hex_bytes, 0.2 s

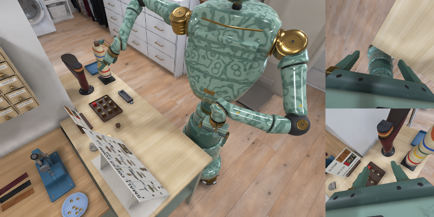R -388 659 972, -69 72 1, 2 0 100, 63. L 237 762 495, -3 100 -6, -87 0 49, 110. Base. Camera 1722, 0 74 68, 100 0 0

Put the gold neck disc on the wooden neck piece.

6F25E88A08C07DF72B6E3800800800800800800000800800800
